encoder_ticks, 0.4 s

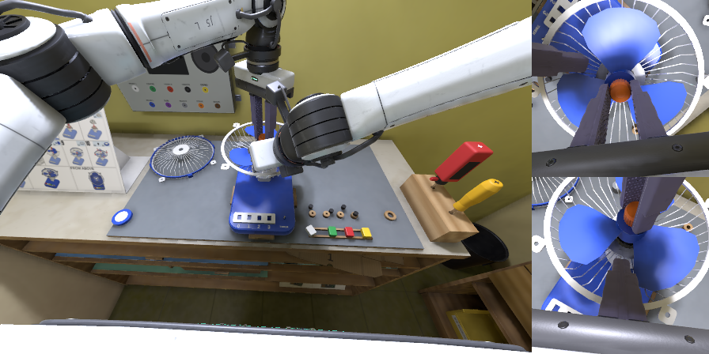R joints 121 19 -115 121 -113 57 92, 474 8 168, 58 23 -79, 36 -93 0, 0. L joints 102 6 -90 59 -80 97 -166, 543 25 200, 0 -1 -100, 64 77 -1, 28. Torso joints 354. Camera 147 3 490, 65 3 -76, 4 -100 0
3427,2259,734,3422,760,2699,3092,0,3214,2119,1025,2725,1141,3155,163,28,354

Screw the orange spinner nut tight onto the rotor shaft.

3427,2259,734,3421,761,2699,3092,0,3213,2115,1022,2722,1139,3156,163,40,354
